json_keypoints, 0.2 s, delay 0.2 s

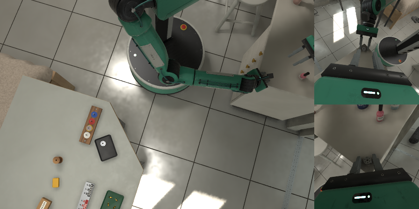R 559 254 781, 8 76 -64, 99 -11 -1, 35. L 560 345 929, -6 -75 -66, -100 9 -1, 37. Camera 597 -429 2179, -15 9 -99, 52 85 0
{"right": {"points": [549.3, 162.4, 858.5, 531.6, 256.9, 781.6, 586.6, 250.8, 781.3]}, "left": {"points": [567.9, 435.1, 1008.4, 532.2, 347.8, 929.0, 588.6, 342.6, 929.5]}}

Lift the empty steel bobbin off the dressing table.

{"right": {"points": [555.0, 126.5, 896.8, 532.8, 226.5, 828.5, 587.4, 219.6, 823.0]}, "left": {"points": [567.9, 435.0, 1008.4, 532.1, 347.7, 929.1, 588.6, 342.5, 929.6]}}
